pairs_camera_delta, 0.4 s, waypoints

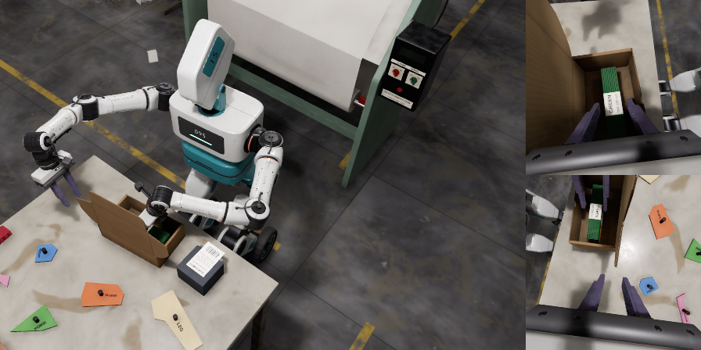R -657 79 1615, 12 70 71, -50 65 -56, 40. L -418 175 1679, -40 40 82, 48 -67 56, 62. Base. Camera 1513, 5 -62 -78

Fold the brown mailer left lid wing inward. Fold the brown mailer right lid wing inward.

R: position x=+0 y=+0 z=+0 | L: position x=+65 y=-16 z=-44 rotation rx=-0.3 ry=+0.5 rz=+0.1 grip=-25 | base forward=+0 left=+0 turn_left=+0.0
